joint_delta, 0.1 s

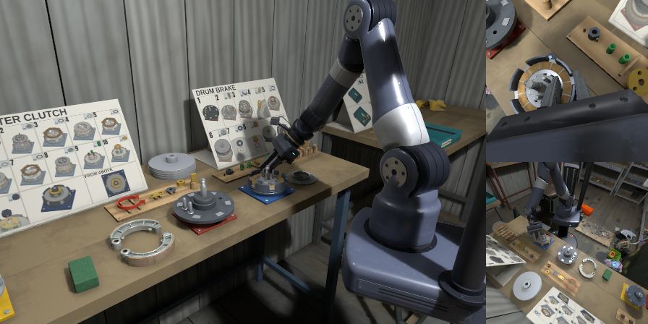R joints 40 37 107 69 42 48, 475 -165 55, 58 33 -74, 56 -82 8, 27. Torso joints 499. Base. Camera 118 814 517, 37 -84 -39, -91 -41 1

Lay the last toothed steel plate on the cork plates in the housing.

R500479498477509532500
